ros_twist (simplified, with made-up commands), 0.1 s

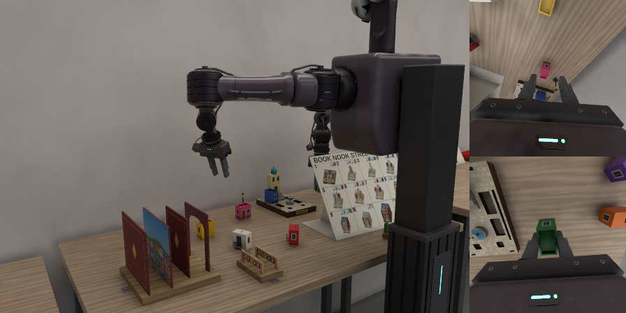R 504 -219 93, 0 0 -100, -3 -100 0, 31. L 490 294 212, 10 -29 -95, 94 34 0, 42. Base. Camera -687 969 532, 83 -52 -19, -53 -85 -2

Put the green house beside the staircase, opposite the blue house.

right_twist: {linear: {x: 0.126, y: 0.240, z: -0.003}, angular: {x: -0.01, y: -0.02, z: 0.08}}
right_gripper: {position: 0.000}
left_twist: {linear: {x: 0.000, y: 0.000, z: 0.000}, angular: {x: 0.00, y: 0.00, z: 0.00}}
left_gripper: {position: 0.042}
cmd_vel: {linear: {x: 0.000, y: 0.000}, angular: {z: 0.00}}
